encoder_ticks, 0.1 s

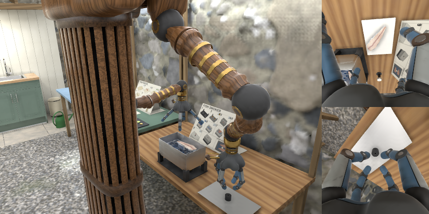R joints 98 64 -146 111 37 -57 48, 308 -425 108, 0 0 -100, 100 -8 0, 49, tips 0 -35 179, 35 0 179, 0 34 179, -34 0 179. L joints -44 6 36 97 -3 -102 -137, 566 144 190, 0 0 -100, 82 58 0, 176, tips 0 99 179, 146 0 158, 0 -96 179, -146 0 157. Torso joints 712. Base. Camera -583 -957 862, 62 72 -32, 75 -66 -4
3166,2778,390,3307,2468,1397,2589,49,0,-35,179,35,0,179,0,34,179,-34,0,179,1546,2114,2458,3156,2011,891,486,176,0,99,179,146,0,158,0,-96,179,-146,0,157,712,0,0,2048

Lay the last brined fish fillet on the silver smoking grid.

3166,2778,390,3307,2467,1396,2589,49,0,-34,179,35,0,179,0,35,179,-34,0,179,1548,2116,2455,3083,2009,961,564,179,0,99,178,146,0,158,0,-99,178,-146,0,158,712,0,0,2048
